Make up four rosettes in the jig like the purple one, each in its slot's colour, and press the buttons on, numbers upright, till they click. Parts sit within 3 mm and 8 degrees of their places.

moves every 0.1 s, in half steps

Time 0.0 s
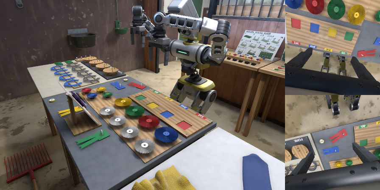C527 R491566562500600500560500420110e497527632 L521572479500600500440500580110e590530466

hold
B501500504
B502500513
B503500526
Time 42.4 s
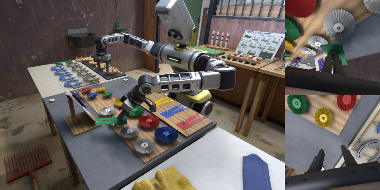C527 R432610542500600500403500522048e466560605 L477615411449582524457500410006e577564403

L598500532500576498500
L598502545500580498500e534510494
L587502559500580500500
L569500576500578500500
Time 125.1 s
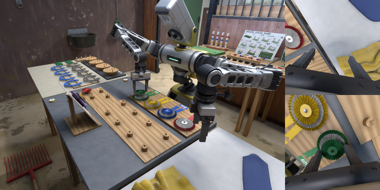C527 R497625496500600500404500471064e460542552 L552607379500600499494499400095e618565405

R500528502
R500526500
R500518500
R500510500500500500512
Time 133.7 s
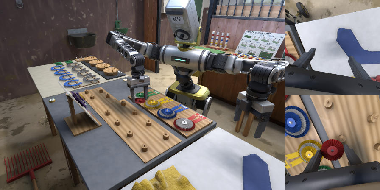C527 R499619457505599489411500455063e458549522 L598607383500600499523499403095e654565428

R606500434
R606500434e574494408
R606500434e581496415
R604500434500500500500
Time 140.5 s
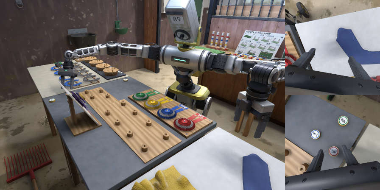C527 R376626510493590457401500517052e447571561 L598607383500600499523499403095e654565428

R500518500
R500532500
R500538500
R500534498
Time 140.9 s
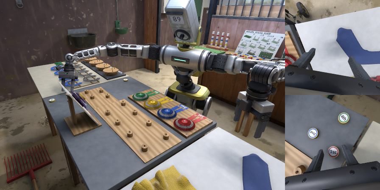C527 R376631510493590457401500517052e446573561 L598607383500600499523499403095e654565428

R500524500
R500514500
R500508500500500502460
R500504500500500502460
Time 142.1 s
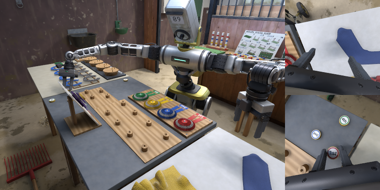C527 R377627509492590457402500517035e447570564 L598607383500600499523499403095e654565428

R574454463500504500500
R597476451500506500500
R610492445500508498500
R617500440498508498500
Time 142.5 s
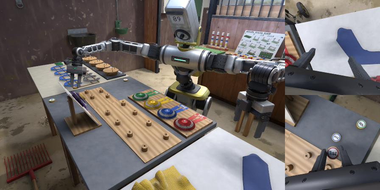C527 R394618501490590458402499521035e450568577 L598607383500600499523500403095e654565428

R619500441498508498500
R619500441500508498500
R617500440500508498500e498486489
R617500440500506500500e494480477
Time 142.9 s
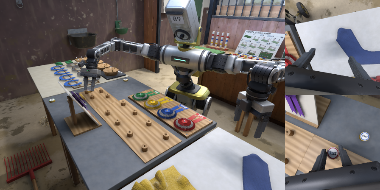C527 R422618487487590458404499528035e451567578 L598607383500600499523499403095e654565428

R616500442500508500500e492476466
R616502442498508498500e491470451
R616502442498508498500
R616500442500508498500
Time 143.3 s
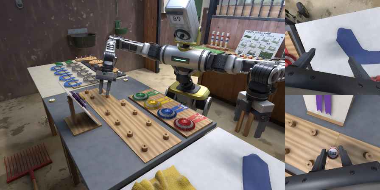C527 R447618474485590459406499533035e449561568 L598607383500600499523499403095e654565428

R616500442500508498500
R616500442500508498500e505458397
R615500442500510500500e515456387
R615500442498510500500e526462383
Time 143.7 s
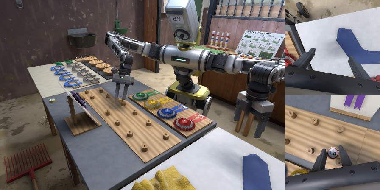C527 R469618463483590460407499538035e450552546 L598607383500600499523499403095e654565428

R616500442498508498500e539470379
R616500442500508498500
R616500442500508500500
R616500442500508500500
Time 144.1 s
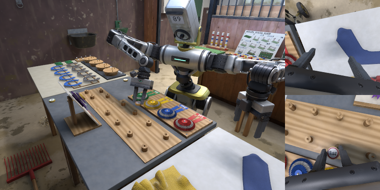C527 R497618449480590461411499545035e460547519 L598607383500600499523499403095e654565428

R615498442498508500500e583490395
R615500442498508500500e591494403
R616500442500508500500e598502412
R616500442500506498500e602510421
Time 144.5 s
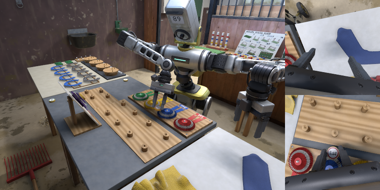C527 R522618436477590463414499551035e480546498 L598607383500600499523499403095e654565428

R616500442498506498500
R605502448498506500500
R592506456500504500500
R565506467500502500500
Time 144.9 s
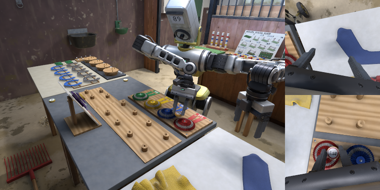C527 R543619426476590464416500554035e501550485 L598607383500600499523499403095e654565428

R538508481
R518506491498500500500
hold
hold
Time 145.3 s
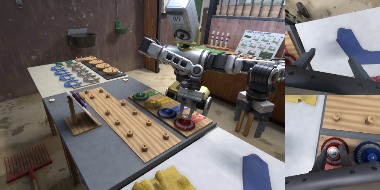C527 R550620422476590463416500555035e507552483 L598607383500600499523499403095e654565428

hold
hold
R498512500
R498526502
R498532502
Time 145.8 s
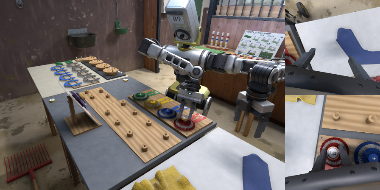C527 R550623422476590463416500555035e507553483 L598607383500600499523499403095e654565428

R500528500
R500526500
R500524500
R500530500
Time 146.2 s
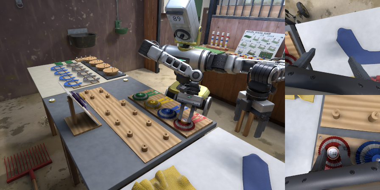C527 R550626422476590463416500555035e507555482 L598607384500600499523499403095e654565428

R500538500
R500538500
hold
hold
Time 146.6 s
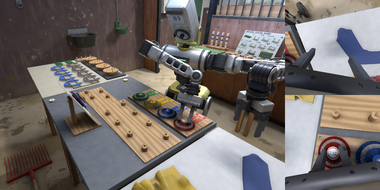C527 R550627422475589461417501555035e507555482 L598607384500600499523499403095e654565428

hold
R500528500
R500520502
R500512502
R500504502504500499513
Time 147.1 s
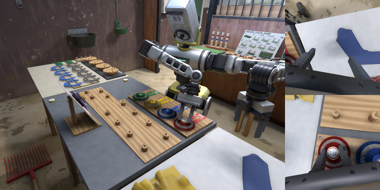C527 R550627422475589462416500555035e507555482 L598607384500600499523499403095e654565428

R500502500
hold
hold
R500498502500500500505
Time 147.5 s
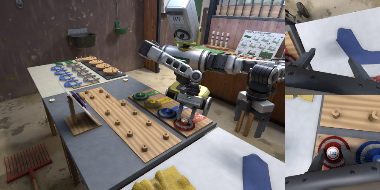C527 R550627422476590463416500555048e507555482 L598607383500600499523499403095e654565428

R500488500
R498474500
R496468501
R490468508
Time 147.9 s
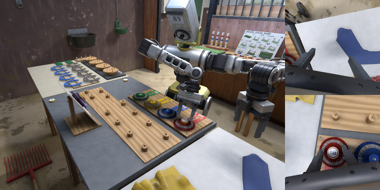C527 R549622422476590463417500555053e506553483 L598607383500600499523499403095e654565428

R471476525502500498500
R448484541502502498500
R424494559503504496500
R410498571505506497500
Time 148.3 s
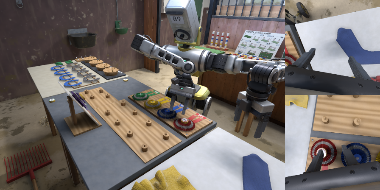C527 R539619431477591465417501556053e494548488 L598607383500600500523500403095e654565428

R402500577507508497500e407476560
R400502577507508497500
R400502577507508497500
R400502577507508497500
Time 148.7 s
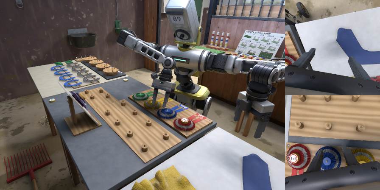C527 R518618447477592469420500560053e474545503 L598607383500600500523500403095e654565428

R396504576507508497500
R395502572505508497500e426504604
R392502567505508497500e435508610
R391502563507506495500e442518615
